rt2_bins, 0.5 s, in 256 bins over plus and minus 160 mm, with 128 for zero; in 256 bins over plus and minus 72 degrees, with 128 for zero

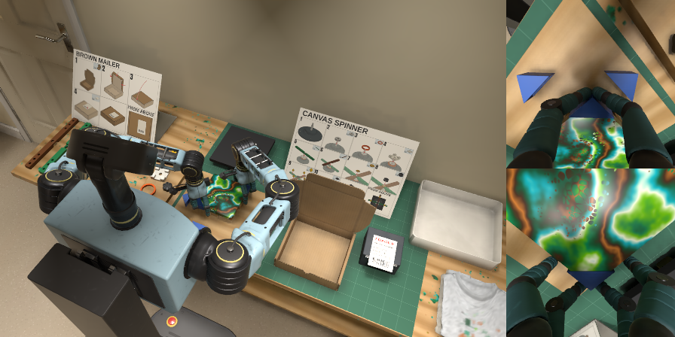R 536 -51 41, 1 -1 -100, 70 71 0, 90, tips 19 -53 131, 19 53 131, -19 11 132, -19 -10 132. L 408 75 39, -1 1 -100, 69 72 0, 0, tips 20 9 131, 19 -6 131, -19 -53 131, -19 53 131. Base. Camera -266 -450 1270, 57 26 -78, 42 -91 0

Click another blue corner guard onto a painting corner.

0 138 118 129 128 128 128 49 128 128 128 128 128 128 128 123 124 128 133 125 118 138 128 128 128 128 255 126 125 127 128 128 128 128 128 128 128 128 128 128 128 128
